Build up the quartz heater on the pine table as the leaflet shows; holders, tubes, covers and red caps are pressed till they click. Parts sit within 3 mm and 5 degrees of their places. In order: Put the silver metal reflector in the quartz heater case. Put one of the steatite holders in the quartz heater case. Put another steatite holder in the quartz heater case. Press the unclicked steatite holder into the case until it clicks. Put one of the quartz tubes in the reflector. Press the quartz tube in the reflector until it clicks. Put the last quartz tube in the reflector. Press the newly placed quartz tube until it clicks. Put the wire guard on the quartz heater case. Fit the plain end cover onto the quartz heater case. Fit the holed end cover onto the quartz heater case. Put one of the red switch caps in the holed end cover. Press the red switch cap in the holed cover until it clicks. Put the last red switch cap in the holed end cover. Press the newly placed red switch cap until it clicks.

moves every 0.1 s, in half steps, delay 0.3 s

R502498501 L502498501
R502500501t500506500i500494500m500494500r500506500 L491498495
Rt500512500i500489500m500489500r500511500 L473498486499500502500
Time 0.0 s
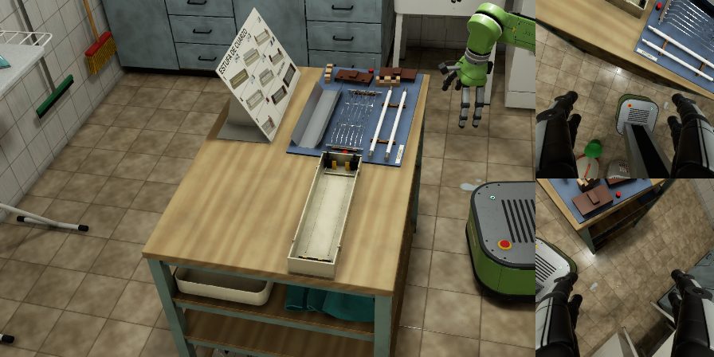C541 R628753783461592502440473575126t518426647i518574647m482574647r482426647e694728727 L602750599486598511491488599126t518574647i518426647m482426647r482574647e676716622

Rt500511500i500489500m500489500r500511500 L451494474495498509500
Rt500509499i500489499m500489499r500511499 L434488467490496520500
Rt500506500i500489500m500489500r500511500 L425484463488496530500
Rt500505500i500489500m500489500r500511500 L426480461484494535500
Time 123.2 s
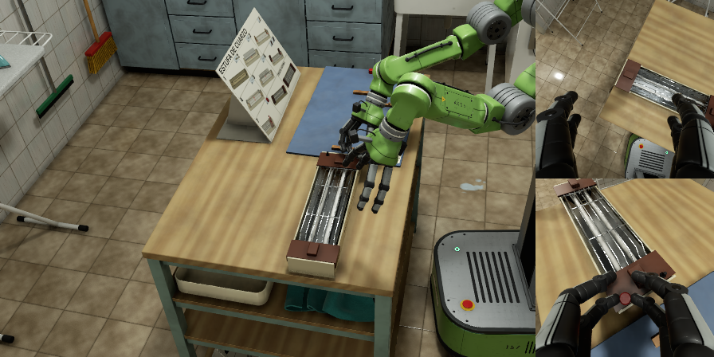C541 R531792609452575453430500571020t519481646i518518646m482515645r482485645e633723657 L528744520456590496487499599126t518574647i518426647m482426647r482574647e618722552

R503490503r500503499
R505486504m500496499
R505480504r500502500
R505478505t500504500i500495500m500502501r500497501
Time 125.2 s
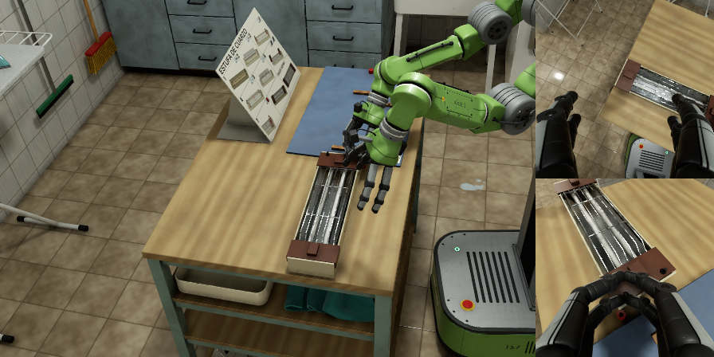C541 R532793610452575453430500571000t519494647i518507647m482511645r482490645e634723657 L528744520456590496487499599126t518574647i518426647m482426647r482574647e618722552

R498470499m500495500r500505500
R496472499m500495500r500505500
Rt500503499i500496499m500499500r500501500
R500496500t500506498i500492497m500496498r500505498
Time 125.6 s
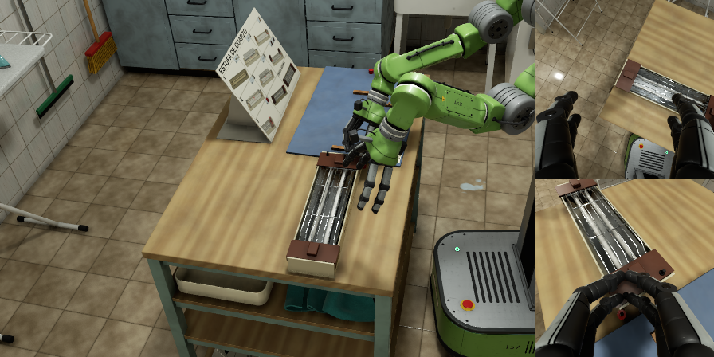C541 R532790610452575453430500571000t519494647i518507648m482509647r482491647e634723657 L528744520456590496487499599126t518574647i518426647m482426647r482574647e618722552

R502506501t500505498
R502514501m500496498r500504498
R502520501
R504522501t500504498
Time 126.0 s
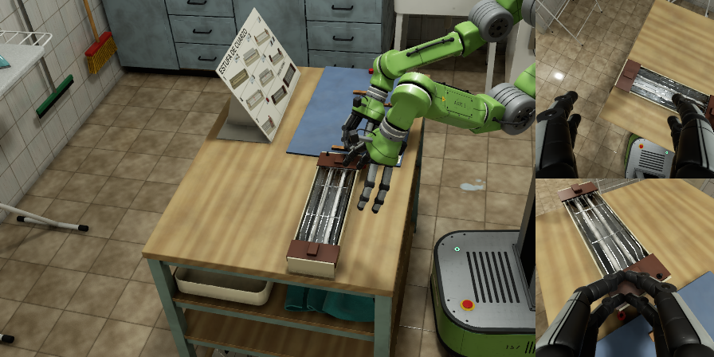C541 R532788610452575453430500571000t519495647i518507648m482507646r482494647e634722657 L528744520456590496487499599126t518574647i518426647m482426647r482574647e618722552

R504518501
hold
Ri500493497
Rm500498499r500502499
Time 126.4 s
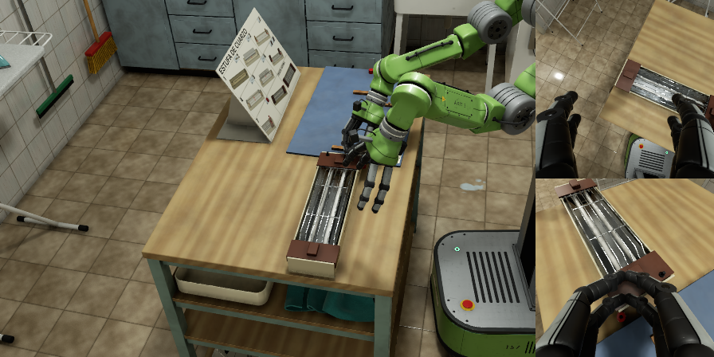C541 R532791610452574453430499571000t519495647i518507648m482506646r482495646e634723657 L528744520456590496487499599126t518574647i518426647m482426647r482574647e618722552

hold
R502502501m500499499r500501499
R502488501i500494497
R500478500
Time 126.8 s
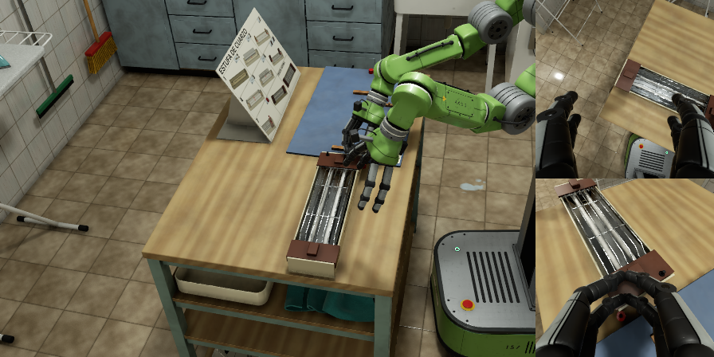C541 R532791610452574453430499571000t519495647i518507648m482506645r482494645e634723657 L528744521456590496487499599126t518574647i518426647m482426647r482574647e618722552

R500474500t500503498m500499500
R504484501r500501499
R504494501i500494497m500499499
R502506501t500502498r500501499
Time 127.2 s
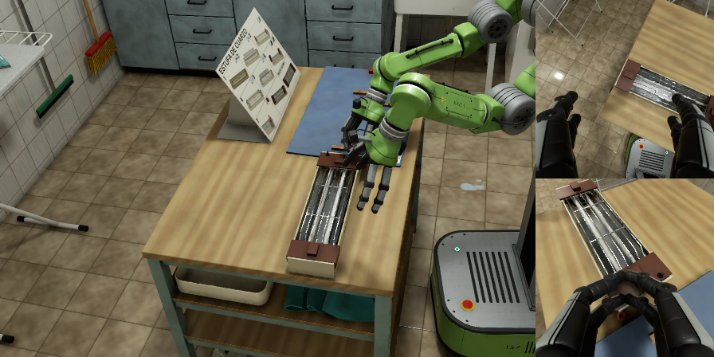C541 R532789610452575453430500571000t519495647i518507647m482506645r482494645e634722657 L528744520456590496487499599126t518574647i518426647m482426647r482574647e618722552

R502516501
R502522501i500495498r500502500
R503522503
R503516503i500496498m500498500
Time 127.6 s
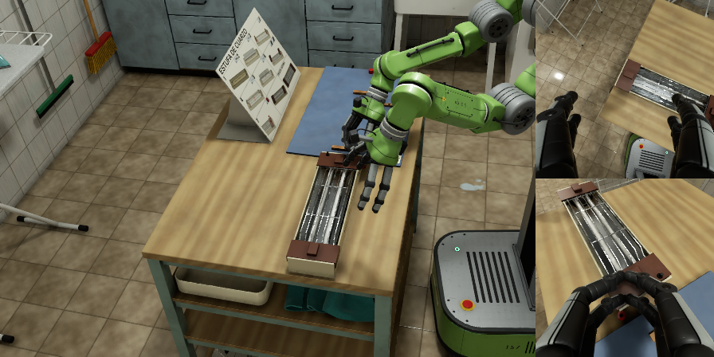C541 R532789610452575453430500571000t519494646i518506647m482507645r482493645e634722657 L528744520456590496487499599126t518574647i518426647m482426647r482574647e618722552

Rt500504498
R504510501
hold
Rr500502499
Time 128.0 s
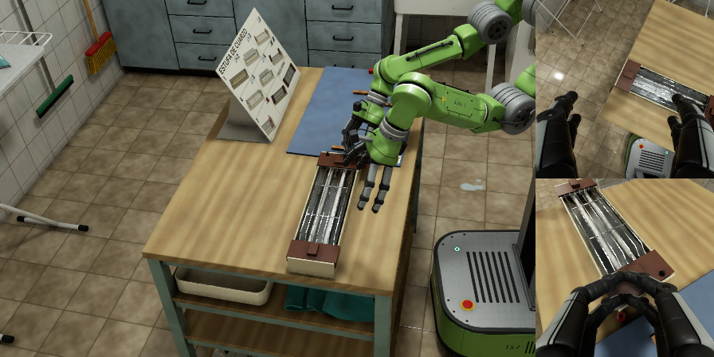C541 R532792610452574453430499571000t519494646i518506647m482507645r482493645e634723657 L528744520456590496487499599126t518574647i518426647m482426647r482574647e618722552

R501490498t500503499
R499474498
R499456498499498502500i500496498
R502448501503494503500t500502498
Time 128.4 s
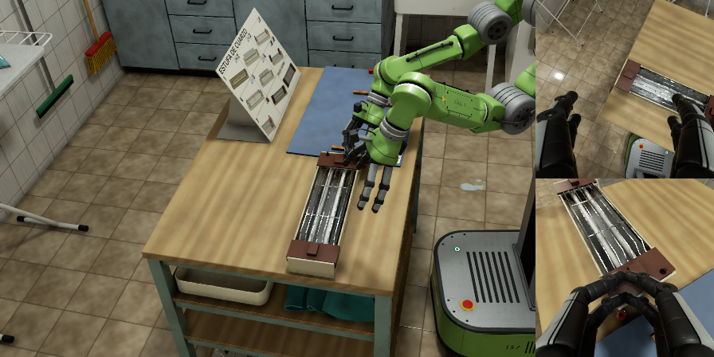C541 R532793610453575453430500571000t519494646i518507646m482507645r482493645e634723657 L528744521456590496487499599126t518574647i518426647m482426647r482574647e618722552

R505456504513482506500t500500499i500498499m500500499r500499500
R507480506525466507500t500492500i500506500m500507501r500493501
R507498506531454509500t500485501i500515501m500514501r500486502
R505502505532450511500t500484501i500517501m500515502r500485502
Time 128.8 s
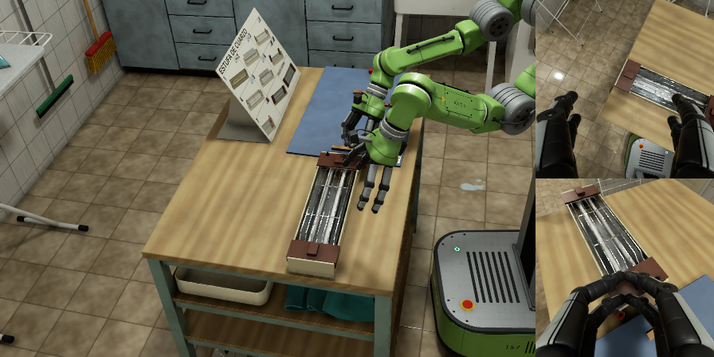C541 R532784610453575453427497569000t519494646i518506646m482507645r482494645e635721657 L528744520456590496487499599126t518574647i518426647m482426647r482574647e618722552

R507504506534450512500t500490501m500510501r500489501
R509504507534450512500t500497500i500506500r500495500
R509502505532450511500i500501500
R511504505533450509500
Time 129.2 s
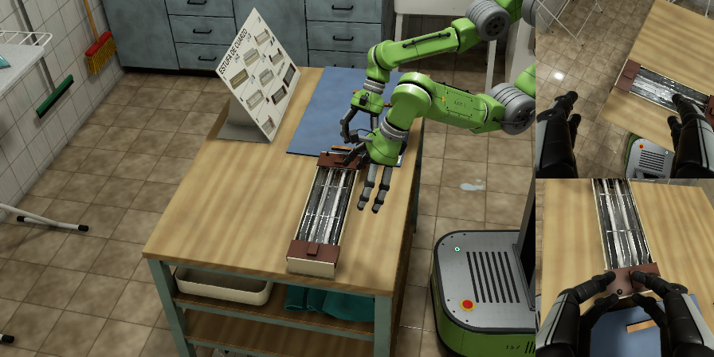C541 R533784611463583458409476533028t519477647i518521647m482521647r482479647e631720656 L528744520456590496487499599126t518574647i518426647m482426647r482574647e618722552

R509504505531448509500t500501500r500501500
R507504506529448508500i500499500
R507504506528446506500m500499500
R509504505526446505500
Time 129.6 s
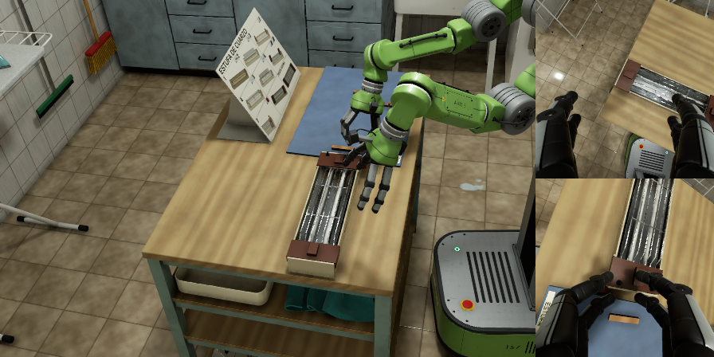C541 R535785613471589466407466491029t519477647i518523647m482522647r482478647e627719655 L528744520456590496487499599126t518574647i518426647m482426647r482574647e618722552

R509504505526444503500t500501500i500499500
R509502507524444503500
R509502507522444502500
R509506507521444500500
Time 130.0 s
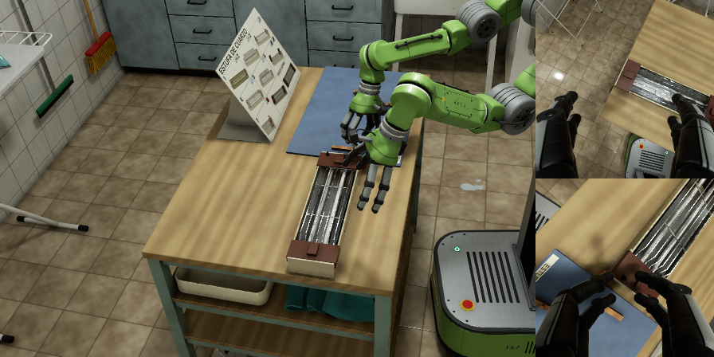C541 R537786614478594473418467453028t519478647i518522647m482521647r482479647e624719653 L528744520456590496487499599126t518574647i518426647m482426647r482574647e618722552

R507504506521444498500
R509504505519444497500
R509504505518442497500
R509504507516442496500
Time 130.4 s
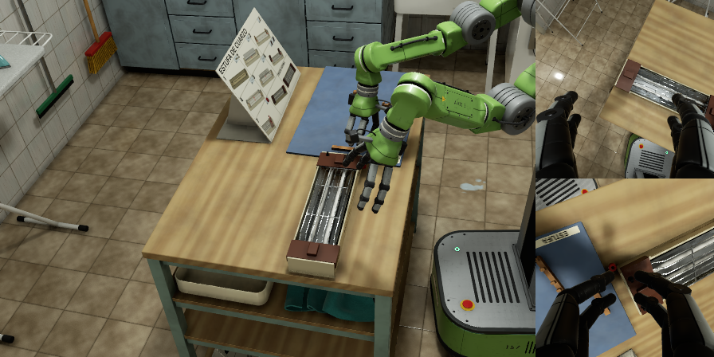C541 R538787615487597481446477419026t519479647i518521647m482521647r482479647e620719651 L528744520456590496487499599126t518574647i518426647m482426647r482574647e618722552

R507502506514442496500
R509504507514440494500
R509504505513440491500
R509504505511442489500
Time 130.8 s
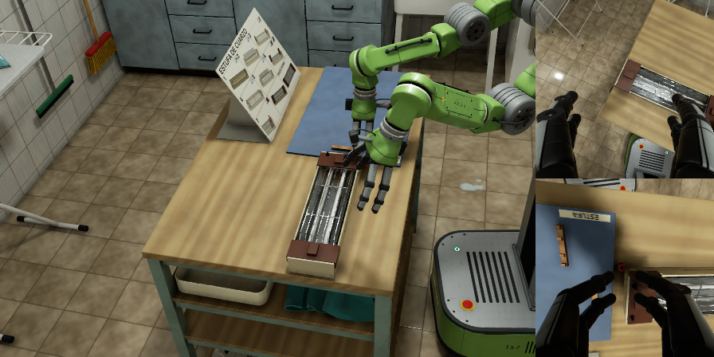C541 R540789616496599490485490402026t519479647i518521647m482521647r482479647e615718649 L528744520456590496487499599126t518574647i518426647m482426647r482574647e618722552

R509504507511442489500
R509504507510442488500
R509504505510442488500
R509504505510442488500
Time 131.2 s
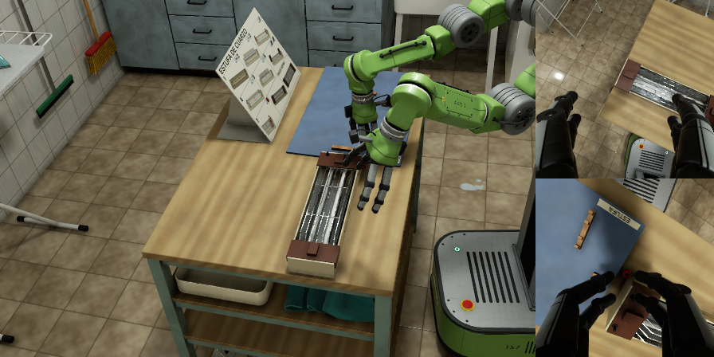C541 R542790618506600501534499406026t519479647i518521647m482521647r482479647e609717645 L528744520456590496487499599126t518574647i518426647m482426647r482574647e618722552

R509512505509452490500
R505522504506468493500
R503522503503482497500
R503512503
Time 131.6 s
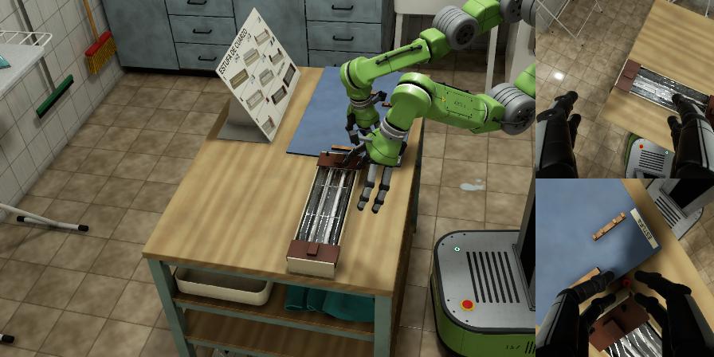C541 R543791619512599510566500425026t519479647i518521647m482521647r482479647e606717643 L528744520456590496487499599126t518574647i518426647m482426647r482574647e618722552

hold
hold
hold
hold
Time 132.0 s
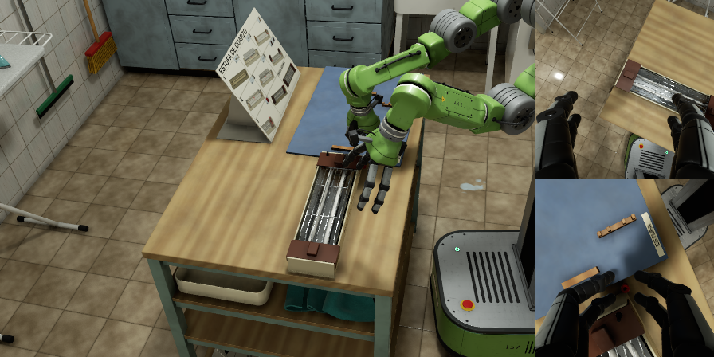C541 R544795619513598514574500433026t519479647i518521647m482521647r482479647e605718641 L528744520456590496487499599126t518574647i518426647m482426647r482574647e618722552

hold
hold
R501498502
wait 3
R500520500
R499540498
R499546498
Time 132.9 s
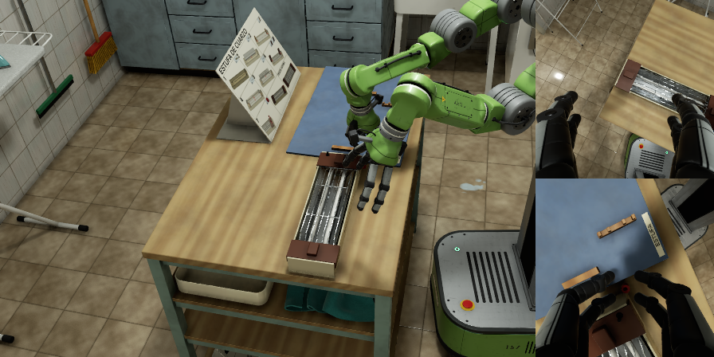C541 R543795619513598514574500433026t519479647i518521647m482521647r482479647e605718642 L528744520456590496487499599126t518574647i518426647m482426647r482574647e618722552

R501542498500500500500t500503500i500496500m500496500r500503500
R502536501t500505500i500494500m500494500r500505500
R502526501t500505500i500494500r500505500
R502514501t500505500i500494500m500494500r500505500
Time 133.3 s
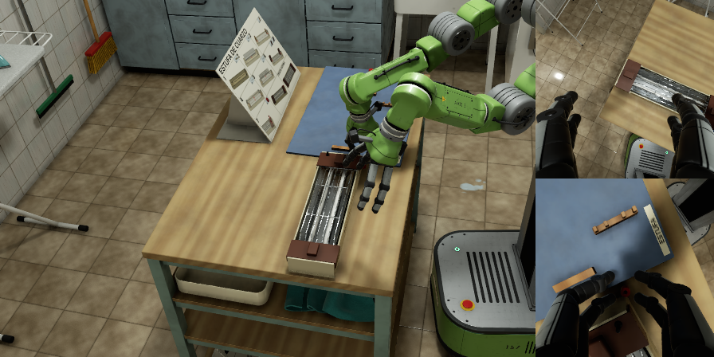C541 R543801619513598514574500433026t519479647i518521647m482521647r482479647e603720640 L528744520456590496487499599126t518574647i518426647m482426647r482574647e618722552

R502504501t500501500i500497499m500497499r500502499
Rt500504498i500493497m500493497r500507497
Rt500506497i500489495m500488495r500511495
R501500502t500508497i500489495m500487495r500513495
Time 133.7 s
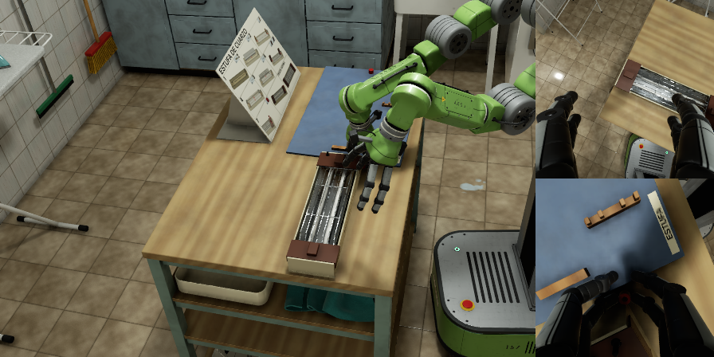C541 R543808618513598514574500433013t519485647i518515647m482515647r482484647e601721640 L528744520456590496487499599126t518574647i518426647m482426647r482574647e618722552

Rt500505498
Ri500496499m500488495
Rt500499501i500501501m500492497r500508498
R501496502t500496502i500505503m500496499r500504499
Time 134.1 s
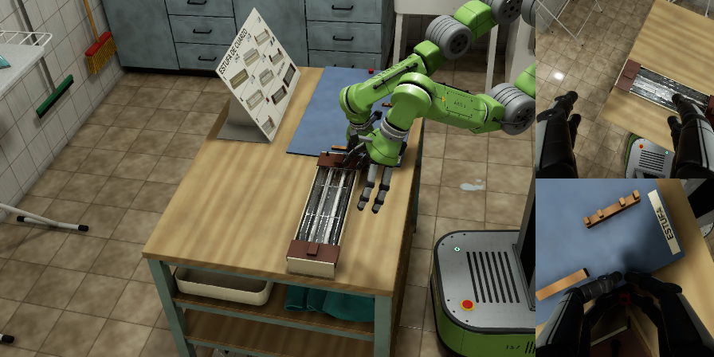C541 R543808618513598514574500433000t519491644i518505643m482513646r482485646e602722640 L528744520456590496487499599126t518574647i518426647m482426647r482574647e618722552

R505482504i500505502
R509464507t500500499i500500499m500492497r500509497
R510444509t500505498i500493497m500487495r500513495
R510432515500504500500i500493497
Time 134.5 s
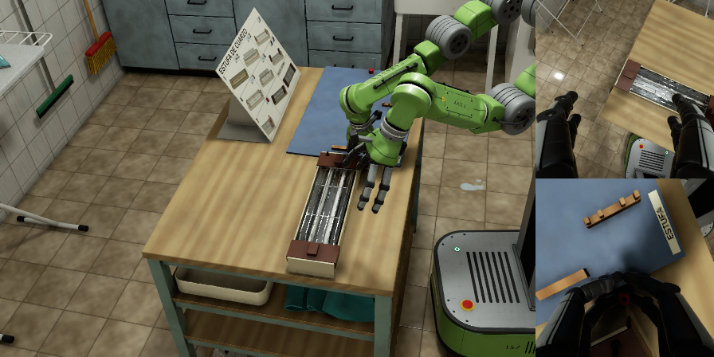C541 R543808618513598514574500433000t519490645i518506644m482513646r482484646e602722640 L528744520456590496487499599126t518574647i518426647m482426647r482574647e618722552

R511436528500518500500
R511452543501534498500t500499500i500501500m500492497r500508497
R509476557501550498500t500496501i500506502m500497499r500504499
R508498562501558498500e504498530
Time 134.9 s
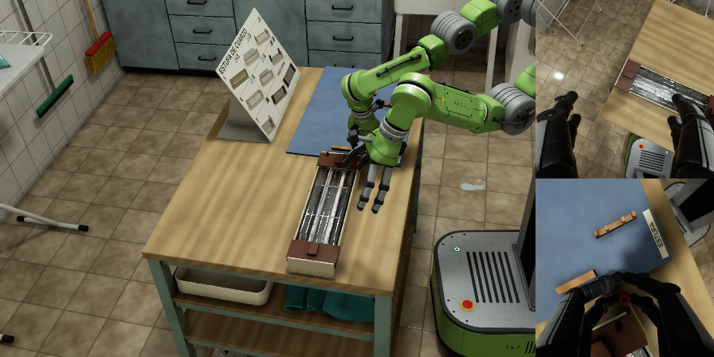C541 R545795621512598513572500431000t519491644i518505643m482513646r482485646e607718643 L528744520456590496487498599126t518574647i518426647m482426647r482574647e618722552

R507508564501562498500t500501500i500499500m500492497r500509497e504502532
R507508564501564498500t500505498i500493497m500487495r500513495e506502531
R509506565500564500500 Le498504499
R509506563500562500500
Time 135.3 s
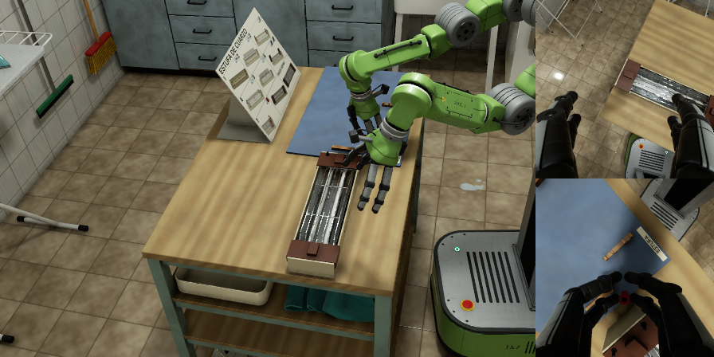C541 R546791631516598509547500412004t519488645i518508644m482514646r482484646e609717648 L528744520456590496487498599126t518574647i518426647m482426647r482574647e618722552

R509508563500562500500t500499501i500501501m500492497r500508497
R509508565500564500500t500496502i500505503m500496499r500504499
R509506563500564500500i500505502
R511504563499562498500t500500499i500500499m500492497r500509497
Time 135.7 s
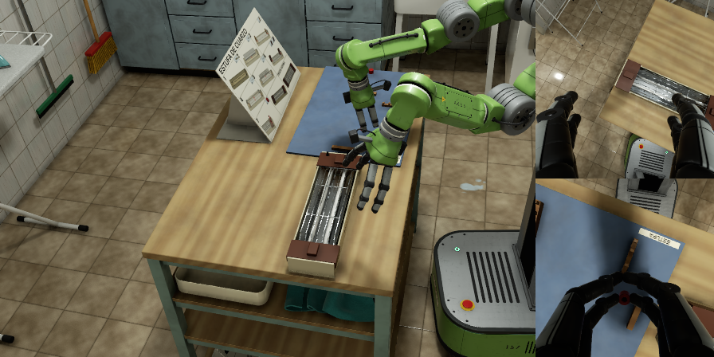C541 R548793645519598499496500400000t519491644i518505643m482513646r482485646e611717656 L528744520456590496487498599126t518574647i518426647m482426647r482574647e618723552

R511504563495560495500t500505498i500493497m500487495r500513495
R509504563493560490500i500493497
R509502563486558484500
R511500563480556482500t500499501i500501501m500492497r500508497e477500545 Le498498499
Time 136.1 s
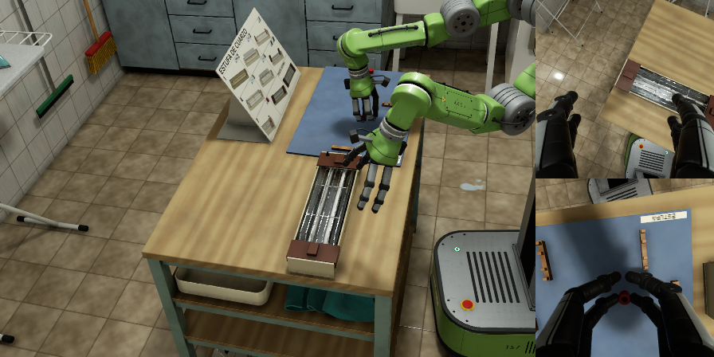C541 R549795657518598490456499410004t519488645i518508644m482514647r482485646e614717661 L528744520456590496487498599126t518574647i518426647m482426647r482574647e618723552

R511500563476554483500t500496501i500505502m500496498r500504498
R516502563474554482500i500505502
R518500563473554486500t500500499i500500499m500492497r500509497
R522500562472554490500t500505498i500494497m500487495r500513495
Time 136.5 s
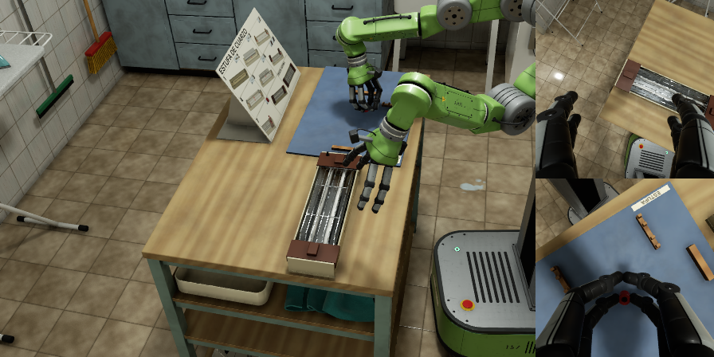C541 R551795671520593469419498442000t519491645i518505643m482513646r482485646e610716672 L528744520456590496487498599126t518574647i518426647m482426647r482574647e618723552

R524500565471554494500i500493497
R524500563470554496500
R526500563469554498500t500499501i500501501m500492497r500508497
R530500564470554502500t500496502i500506502m500496499r500504499
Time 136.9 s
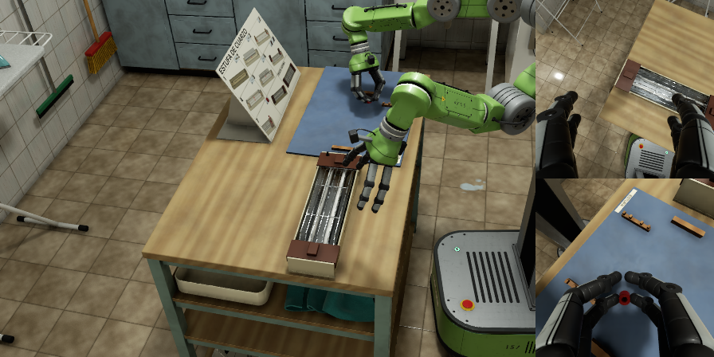C541 R554795683513583446403498474000t519490644i518506643m482514646r482485646e609714681 L528744521456590496487499599126t518574647i518426647m482426647r482574647e618723552

R534500564469554506500i500505502
R535502560471554508500t500500499i500499500m500492497r500508497
R537502560472556511500t500505498i500493497m500487495r500513495
R538500558473556513500
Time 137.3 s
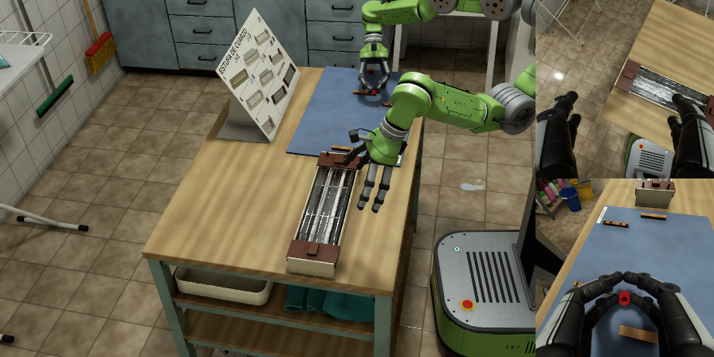C541 R558795696488569428401499515000t519490645i518506644m482513646r482485646e614716693 L528744521456590496487499599126t518574647i518426647m482426647r482574647e618723552

R540500557474554518500
R540500557476554520500t500499500i500501500m500492496r500508497
R543502555480554521500t500496501i500505502m500497498r500504499
R543502554481554524500i500505502
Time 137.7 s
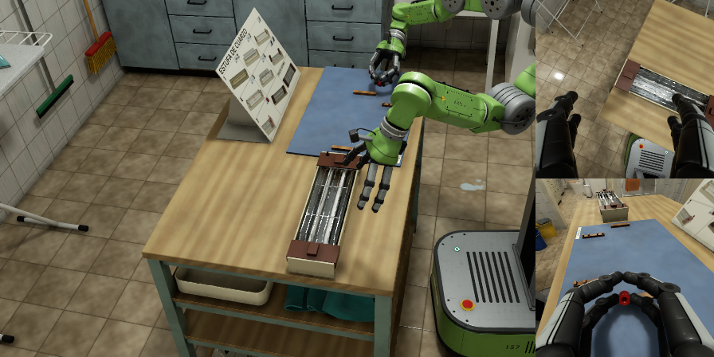C541 R565795709453550427415499553000t519491644i518505643m482513646r482485646e625720699 L528744521456590496487499599126t518574647i518426647m482426647r482574647e618723552

R542502551482556526500t499500500i500499500m500492497r500508497
R539504548485552525500t500505498i500494497m500487495r500513495
R529520531491536518500i500493497
R516534517495520509500t500503499
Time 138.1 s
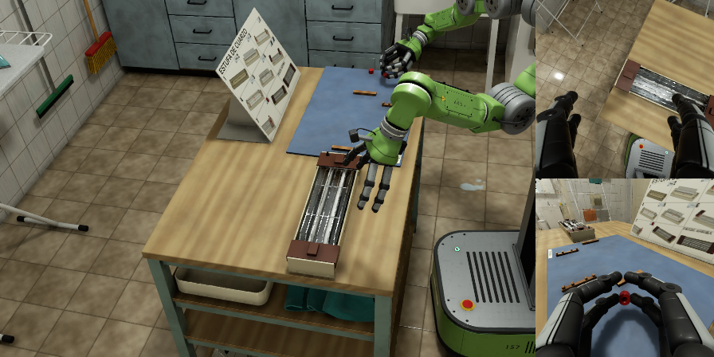C541 R573795722421529446443499582003t519489645i518508644m482514646r482485646e637725700 L528744521456590496487499599126t518574647i518426647m482426647r482574647e618723552

R506526508499508504500t500499500i500501500m500492497r500508497
Rt500496502i500506502m500496499r500503499
R501500498
Rt500501500i500499500m500492497r500508497
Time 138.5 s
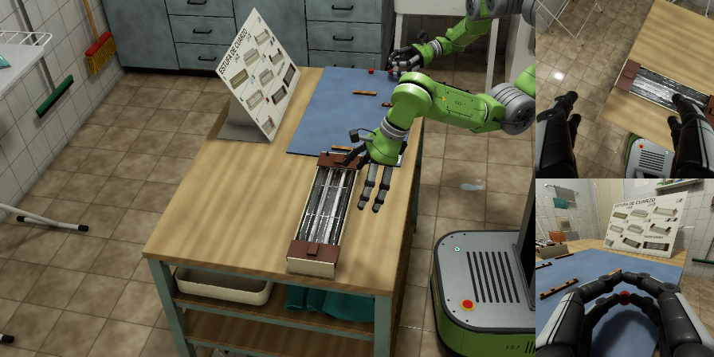C541 R578799731406513469469501595000t518491644i518505643m482513646r482485646e642732701 L528744521456590496487499599126t518574647i518426647m482426647r482574647e618723552

Rt500505498i500493498m500487495r500513495
hold
R501498498
R501498496t500499500i500501500m500492497r500508497
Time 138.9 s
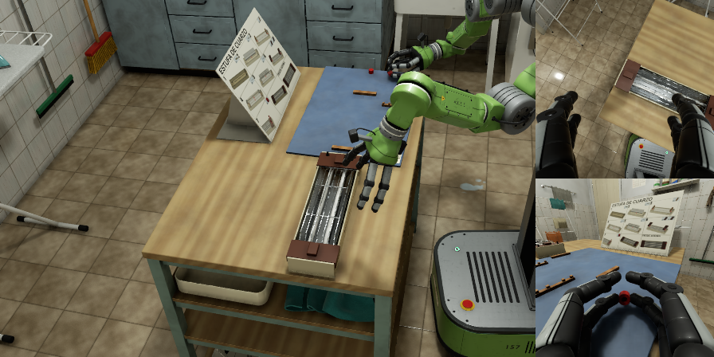C541 R578799731406513469469500595003t518489645i518508644m482513646r482485646e642732701 L528744521456590496487499599126t518574647i518426647m482426647r482574647e618723552

Rt500496501i500506502m500497499r500504499
Ri500505502
Rt500501500i500499500m500492497r500509497
Rt500505498i500493497m500487495r500513495
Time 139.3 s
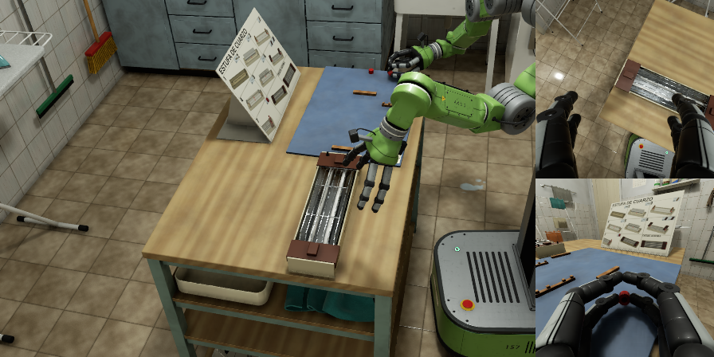C541 R578799731406513469469500595000t518491644i518505643m482513646r482485646e642732701 L528744521456590496487499599126t518574647i518426647m482426647r482574647e618723552

R502506499
R502516499
R502518501t500501500i500499499m500490496r500511496e499514504
R500512500t500496501i500505501m500496498r500504498
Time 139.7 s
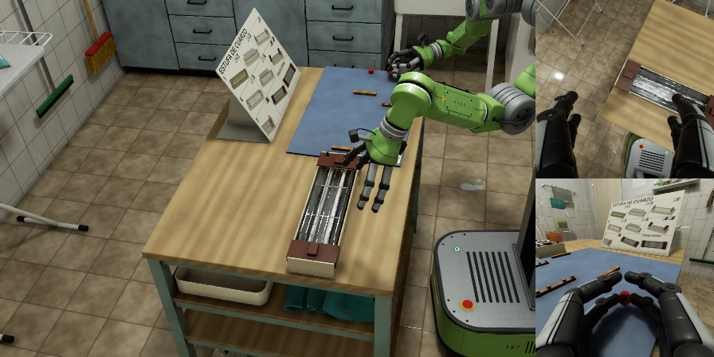C541 R578799730406513469469500595000t518491644i518505643m482513646r482485646e642732701 L528744521456590496487499599126t518574647i518426647m482426647r482574647e618723552

R501506498t500491502i500513503m500504500r500497500
Rt500489503i500514504m500507501r500495501
R502498499t500492502i500511503m500507501r500495501
R502496499501502498500
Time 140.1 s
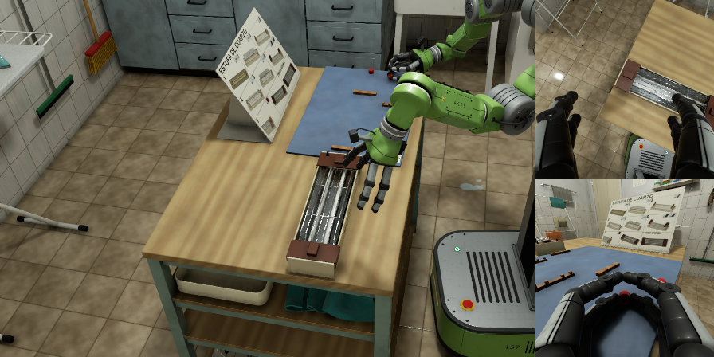C541 R578803730406513469469501595000t518491644i518506643m482513646r482485646e642734702 L528744521456590496487499599126t518574647i518426647m482426647r482574647e618723552

R501498498503500490500m500502500
R499496498507500481500
R495494496511500470500m500499500
R493494494513500460500
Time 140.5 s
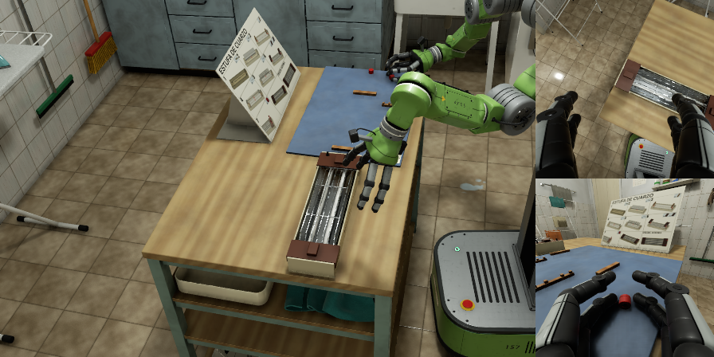C541 R578803730406514470469501595023t518480647i518519647m482520647r482480647e642734701 L528744521456590496487499599126t518574647i518426647m482426647r482574647e618723552

R493494496515500454500
R493494496515502452500
R490494497515500454500
R490496497515500454500
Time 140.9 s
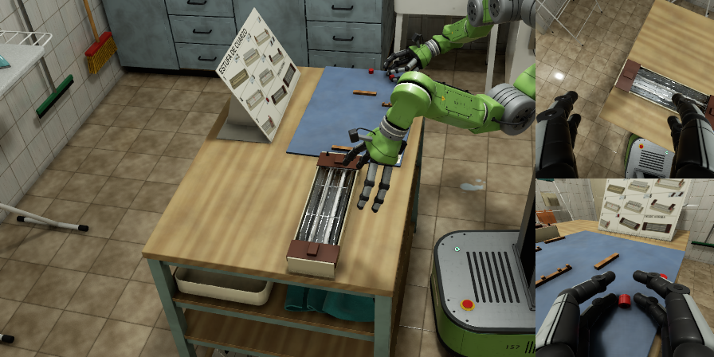C541 R577803730411536471469500595024t518480647i518520647m482520647r482480647e642730690 L528744521456590495487499599126t518574647i518426647m482426647r482574647e618723552

R492498498515500454500
R492500498515500454500
R491500495515500452500
R491500495515500452500
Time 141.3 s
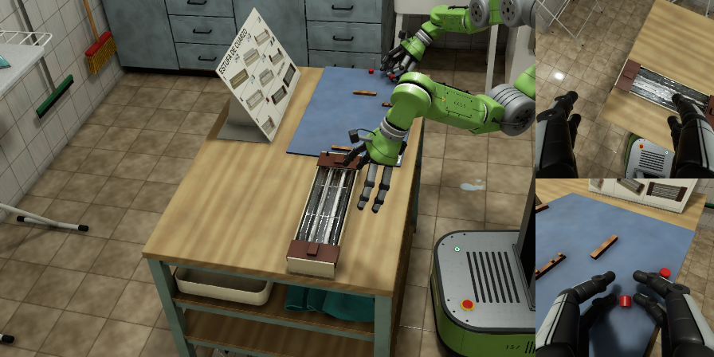C541 R575803729432570478470500595024t518480647i518520647m482520647r482480647e640723678 L528744521456590495487499599126t518574647i518426647m482426647r482574647e618723552

R493502496515500452500
R492504498513500452500
R492502498512500456500
R494502498512500464500
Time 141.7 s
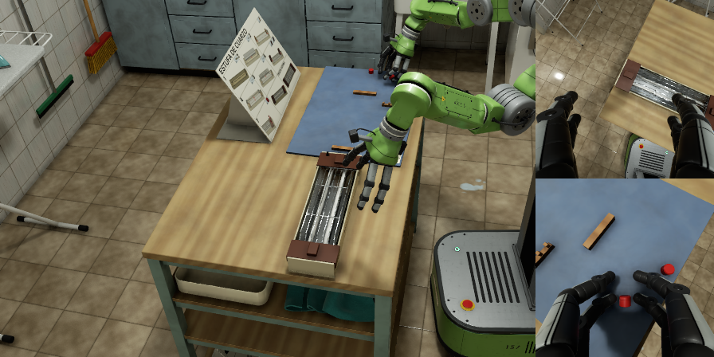C541 R574804729457589486470500595024t518480647i518520647m482520647r482480647e637719676 L528744521456590495487499599126t518574647i518426647m482426647r482574647e618723552

R499502498509500475500
hold
hold
hold
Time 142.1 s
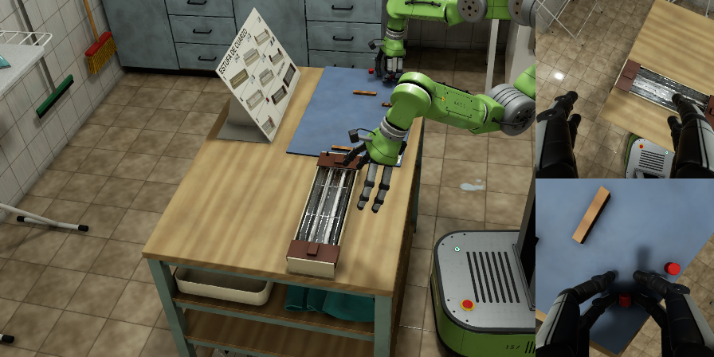C541 R573805729487599496470500595024t518480647i518520647m482520647r482480647e630717678 L528744521456590496487499599126t518574647i518426647m482426647r482574647e618723552

hold
R504502501t500505500i500495500m500495500r500506500
R508504502500498500500e502508501
Rt500505500i500495500m500495500e502514499 Le498500499
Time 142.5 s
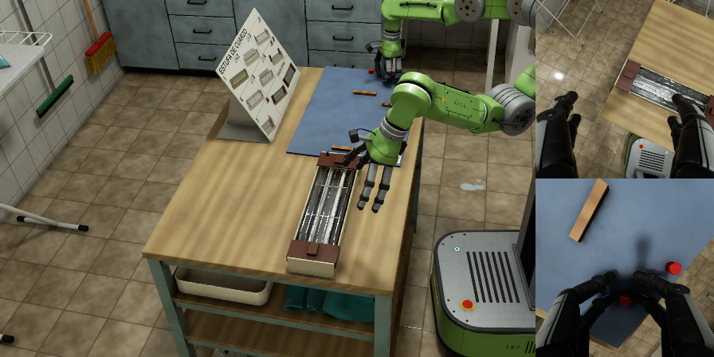C541 R573805729492600497470500595024t518480647i518520647m482520647r482480647e629717678 L528744521456590496487499599126t518574647i518426647m482426647r482574647e618723552

R504502499t500502499i500497499m500498499r500503499
Rt500505498i500493497m500493497r500507497
Rt500507497i500489495m500488495r500512495
Rt500508497i500488495m500487495r500513494
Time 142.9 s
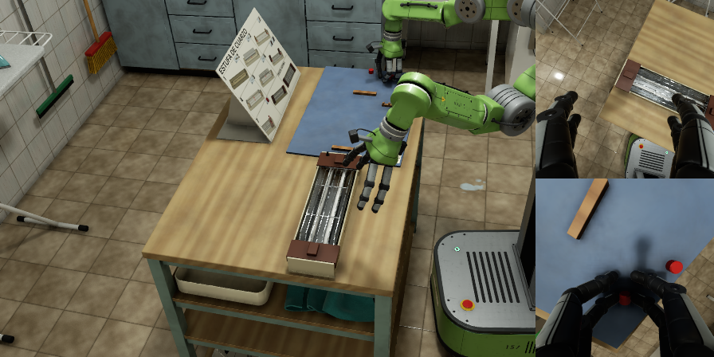C541 R574806729492600497469500595014t518485647i518515647m482516647r482484647e630718678 L528744521456590496487499599126t518574647i518426647m482426647r482574647e618723552

Rt500505498i500492497r500513495
Ri500496499
Rt500499500i500501501m500492497r500508497
R502498501499500502500t500496501i500506502m500496499r500504499
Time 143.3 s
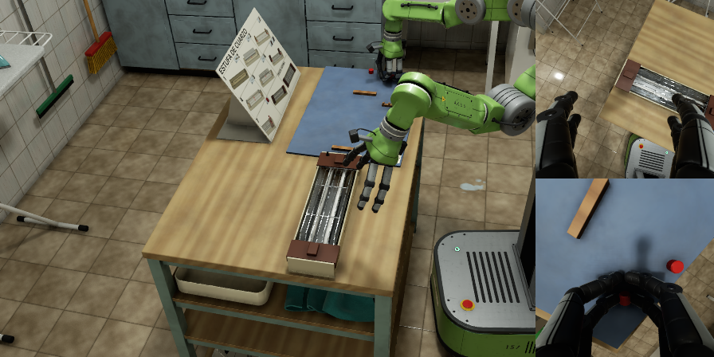C541 R574806729492600497469500595000t518491644i518506643m482514646r482486646e630718678 L528744521456590496487499599126t518574647i518426647m482426647r482574647e618723552

R502492501497500510500t500496502i500505502
R504486501495500519500t500501500i500499500m500492497r500509497
R508486502489500530500t500505498i500493497m500487495r500513495
R512490501486500542500i500493497
